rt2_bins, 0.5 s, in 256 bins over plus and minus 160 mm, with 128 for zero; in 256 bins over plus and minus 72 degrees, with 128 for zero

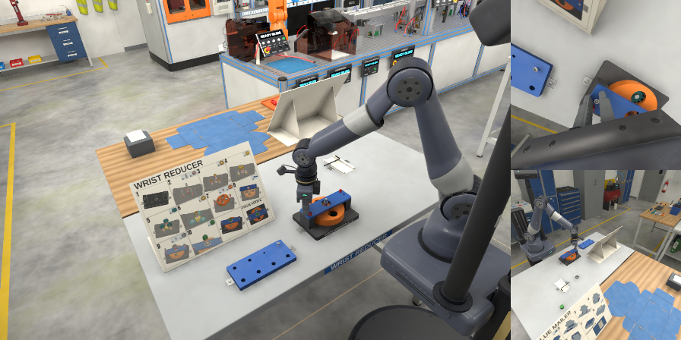R 392 277 83, 0 -1 -100, 74 -67 0, 15. Base. Camera -298 797 834, 74 -37 -56, -49 -87 -8

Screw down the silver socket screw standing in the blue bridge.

0 128 128 128 128 128 128 255 128 128 128
